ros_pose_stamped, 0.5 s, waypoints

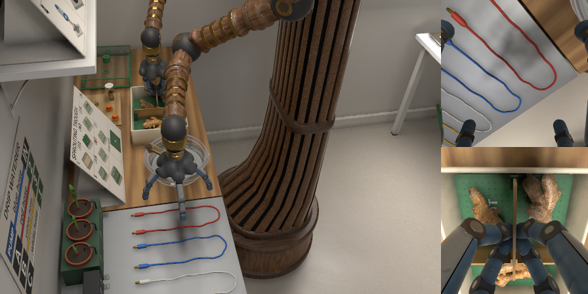R 482 -220 895, -2 -7 -100, -66 75 -4, 3, tips 0 -12 177, 11 0 177, 0 11 177, -10 -1 177. L 479 421 944, 0 0 -100, 0 -100 0, 195, tips 0 110 179, 110 0 179, 0 -110 179, -110 0 179. Base. Camera 586 1460 2138, -17 -71 -69, -98 21 2
right_pose: {position: {x: 0.4821, y: -0.2205, z: 0.8949}, orientation: {x: 0.355, y: -0.934, z: 0.031, w: 0.020}}
right_gripper: {position: 0.0026}
right_thumb: {thumb_x: 0.0000, thumb_y: -0.0117, thumb_z: 0.1767}
right_index: {index_x: 0.0106, index_y: 0.0005, index_z: 0.1774}
right_middle: {middle_x: 0.0003, middle_y: 0.0106, middle_z: 0.1770}
right_ring: {ring_x: -0.0104, ring_y: -0.0014, ring_z: 0.1772}
left_pose: {position: {x: 0.4788, y: 0.4209, z: 0.9437}, orientation: {x: -1.000, y: 0.000, z: 0.001, w: 0.001}}
left_gripper: {position: 0.1954}
left_thumb: {thumb_x: 0.0000, thumb_y: 0.1097, thumb_z: 0.1789}
left_index: {index_x: 0.1098, index_y: 0.0000, index_z: 0.1788}
left_middle: {middle_x: 0.0000, middle_y: -0.1098, middle_z: 0.1788}
left_ring: {ring_x: -0.1098, ring_y: 0.0000, ring_z: 0.1788}
base: {forward: 0.0000, left: 0.0000, turn_left: 0.000}

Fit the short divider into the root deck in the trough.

right_pose: {position: {x: 0.4824, y: -0.2204, z: 0.8825}, orientation: {x: 0.355, y: -0.934, z: 0.031, w: 0.016}}
right_gripper: {position: 0.0000}
right_thumb: {thumb_x: 0.0080, thumb_y: 0.0143, thumb_z: 0.1577}
right_index: {index_x: -0.0312, index_y: -0.0173, index_z: 0.1375}
right_middle: {middle_x: -0.0176, middle_y: -0.0294, middle_z: 0.1409}
right_ring: {ring_x: 0.0266, ring_y: 0.0187, ring_z: 0.1462}
base: {forward: 0.0001, left: 0.0000, turn_left: 0.000}
